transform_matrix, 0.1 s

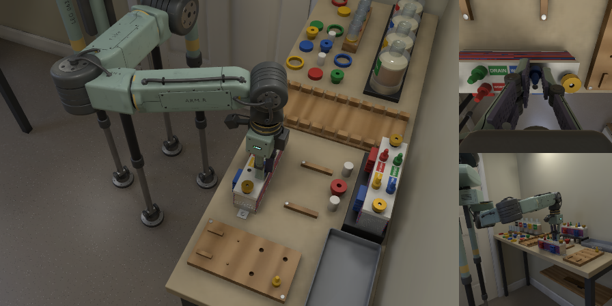R 656 -81 95, 0 0 -100, 44 -90 0, 16. Base. Camera 1058 -512 889, -48 40 -78, 65 76 -1
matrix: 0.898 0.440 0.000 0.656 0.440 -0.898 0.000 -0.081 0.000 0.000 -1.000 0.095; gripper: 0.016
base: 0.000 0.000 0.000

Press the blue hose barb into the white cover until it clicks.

matrix: 0.898 0.441 0.001 0.656 0.441 -0.898 0.000 -0.081 0.001 0.000 -1.000 0.089; gripper: 0.000
